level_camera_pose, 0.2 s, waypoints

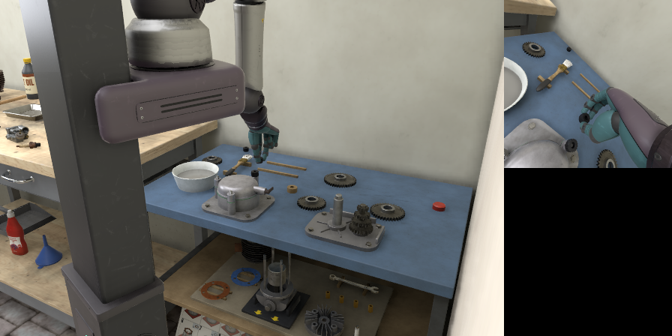R 16 463 1201, 1 100 0, 35 0 94, 12, tips 15 35 123, 25 63 125, 5 61 125, -10 41 57, -21 41 52. Base. Camera 572, -1 38 92, 100 1 0
R504616550501600500535500594012t500500500i500500500m500500500r500500500l500500500 B500500500

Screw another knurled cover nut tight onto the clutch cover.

R494612546500600501499499600000t501519492i497486495m500489495r500501499l500500499
